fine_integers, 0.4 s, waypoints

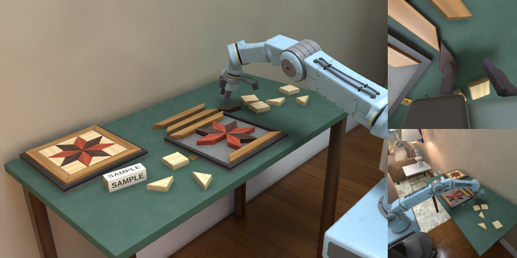R 811 -160 48, 31 3 -95, 77 -60 23, 52. Base. Camera -182 957 659, 65 -62 -44, -70 -71 -4
81051,-15976,4784,26721,13527,4375,5192,0,0,0

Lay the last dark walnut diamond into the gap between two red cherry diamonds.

79142,-14398,4805,30652,8642,3783,5128,-7,-1,0
